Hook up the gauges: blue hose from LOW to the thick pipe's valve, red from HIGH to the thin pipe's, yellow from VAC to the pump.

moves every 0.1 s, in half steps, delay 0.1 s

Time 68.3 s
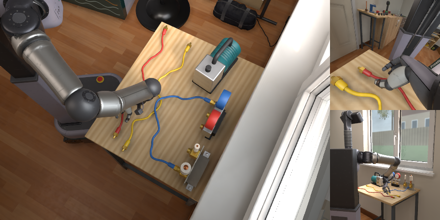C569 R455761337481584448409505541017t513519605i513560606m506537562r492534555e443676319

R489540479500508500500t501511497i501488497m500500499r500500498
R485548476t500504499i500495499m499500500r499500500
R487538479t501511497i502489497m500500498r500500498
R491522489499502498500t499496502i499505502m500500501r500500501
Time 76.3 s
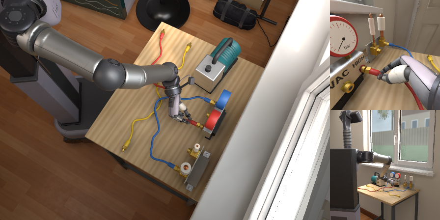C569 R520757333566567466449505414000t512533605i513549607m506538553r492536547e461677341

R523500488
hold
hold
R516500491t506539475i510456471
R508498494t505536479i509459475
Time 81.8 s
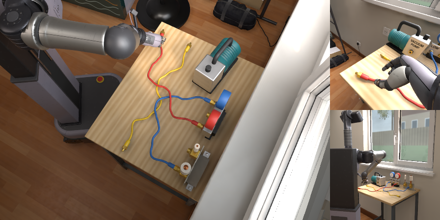C569 R491756425513583554595505469017t513518604i513560606m506536562r492534556e469664359

hold
hold
hold
hold
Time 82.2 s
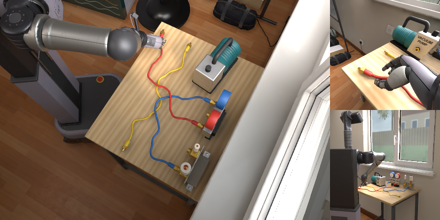C569 R491761426511583554596505472017t513518604i513560606m506536562r492534556e469668361

hold
R500500500
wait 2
R507522512500496500500t500502500i500496500
R512542523498492501500t500510498i501489497m500500499r500500498
R514550529498492501500t500504500i500495499m499500500r500500499
R512540523t500512497i501489497m500500498r500500499
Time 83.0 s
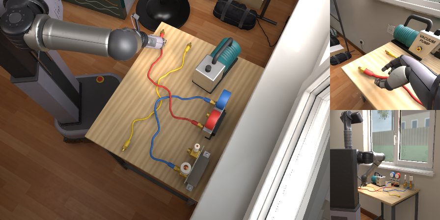C569 R492764427511584554596505473013t513521604i513556605m506536562r492534555e469671362

R506522515500498500500t500497501i499505501m500500501r500500501
hold
Ri499507502
Ri499506502
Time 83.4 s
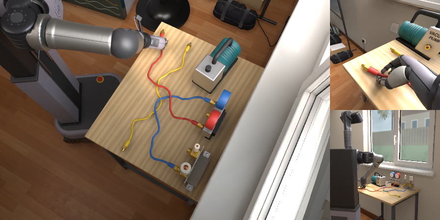C569 R494769430509584554597505476008t513524604i513552604m505536562r492534555e469674365

hold
Ri499506501
Rt500506500i500498501
R502502504i500497501
hold
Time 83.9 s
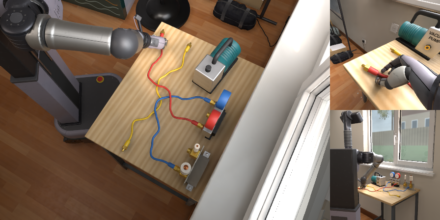C569 R494769430509584554597505475008t513524605i513553605m505536563r492534555e469674365

R500504504t499505500i500495500
Rt500504500i501494500
Rt500505500i501494500
Rt500505500i501493499
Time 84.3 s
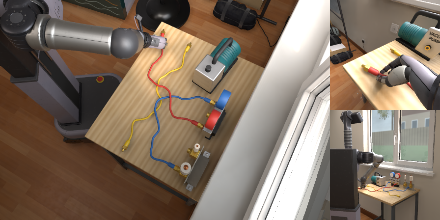C569 R494769430510584554597505475001t513528605i514548606m505536563r492534555e469674366

Rt500507499i501493498
Rt500505499i501492498
Rt501512496i502487496m500500499r500500499
R499480503500502500500t502521492i504478491m500500497r500500498
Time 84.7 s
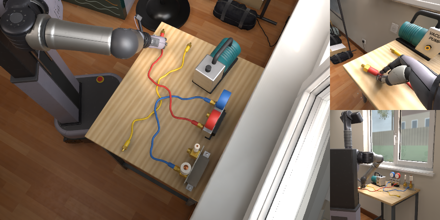C569 R494769431509584554597505475000t513529606i514546606m505536563r492534555e469674366

R496438502500510500500t503530486i505471485
R495400493500520500500m500500497r500500497
R492378482500532500500t502524491i504478490m500500497
R485382459500542500500t501521492i503481492r500500498
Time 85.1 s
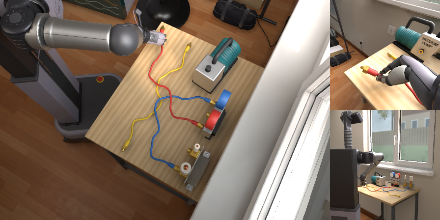C569 R494762430512584554596505471000t513528606i514545606m505536560r492534553e469669365

R481396434498548501500t502524491i504479490m500500497r500500498
R477420410498548501500t502526490i504476489r500500498
R474444394498548501500t502528488i504473487m500500497r500500498e478468429
R472466384500548500500t503530486i506471485r500501498
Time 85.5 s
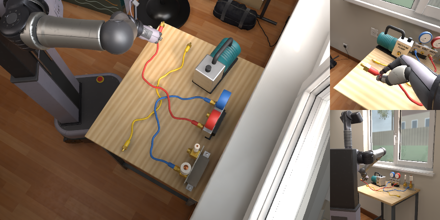C569 R492743419526584548584505445000t513529606i514546606m505536556r492534550e468656358

R472478377500548500500m500500498r500501498
R471486375500548500500m500501498
R472488377500548500500r500501499
R472490377499550498500m500501499
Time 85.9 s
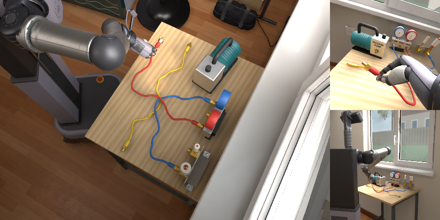C569 R488739398538584540566506425000t513529606i514545606m505537553r492535548e463653345

R474494377497550499500r500501499
R475498376498550501500t503528488i505474487
R478500377498548501500t501520493i503482493e440506421
R480504376500548500500t501517494i503484494
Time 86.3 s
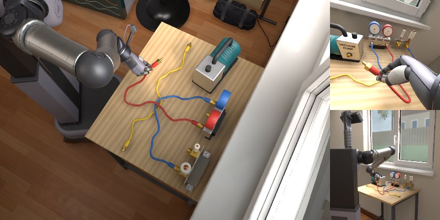C569 R484738380547584529545505411000t513529606i514545606m505538553r492536547e456653333

R482506377500548500500
R484510376500550500500
R485512378498550501500i503485494
R489512377498548501500
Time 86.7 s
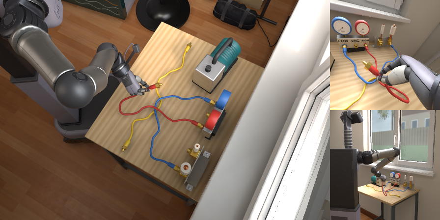C569 R481739356553584513516506401001t513528606i514545606m505538553r492536547e445654320

R498510377498548501500
R511510378500548500500
R530508383500548500500
R552510393499548498500
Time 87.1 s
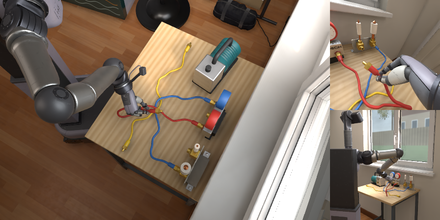C569 R481741337554584500491506401001t513528606i514544606m505538553r492536547e433656312

R576514407497548499500
R585532425497548499500
R584556442498546501500t501521493i503483493
R568574460500536500500t502523492i504480492
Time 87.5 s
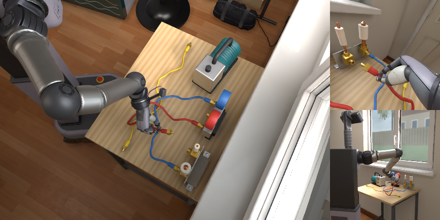C569 R493745318552584483461505408001t513528606i514545606m505538553r492536547e436656314

R548578475t502525490i504477490
R529562486t503527489i505474488
R513536495t503529487i506472486
Rt503530486i506471485
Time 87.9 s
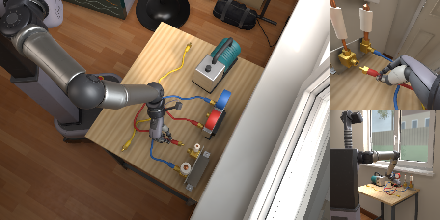C569 R501756313549584477450505413000t513529606i514545606m505538553r492536547e449662323

Rt502524491i504477490
Rt501517494i503484494
hold
hold
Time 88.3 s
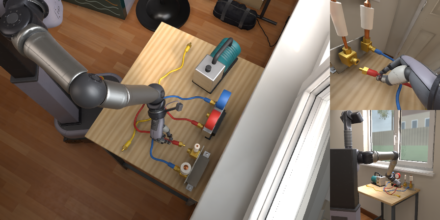C569 R501758313549584477450505413000t513529605i513546606m505538553r492536547e450664324

hold
hold
hold
R500496496
R501494487
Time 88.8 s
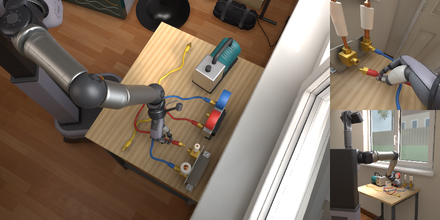C569 R501758313549584477450505413000t513530605i513546606m505538553r492536547e450664324

R503490481
R505490481
R506492484
R509494490
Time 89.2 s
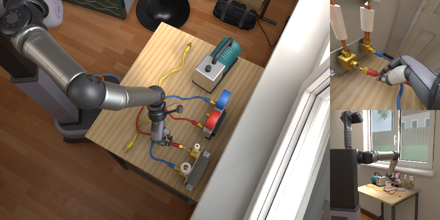C569 R502757311549584477450505413000t513530605i513546606m505538553r492536547e449663323

R510496493
R511498495
R509498496
R507498497499502498500
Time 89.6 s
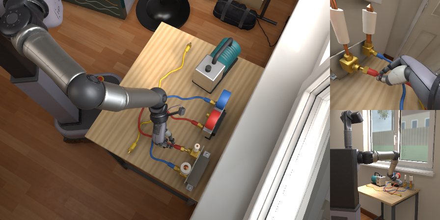C569 R503757309549584477450505413000t513530605i513546606m505538553r492536547e449663323

R508498503495502489500
R508500509490502481500t501518494i503482493
R511502515485500474500t502520493i504479492
R513502514484502472500t502523491i504477490
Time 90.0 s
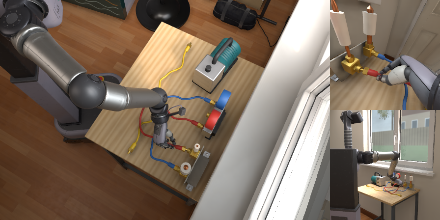C569 R504757308552581475450506414000t513530605i514546606m505538553r492536547e450664324

R515502509483502470500t502525489i504475488e513524514
R512502503484502472500t503528488i506473487
R512502502489500479500t503530486i506470484
hold
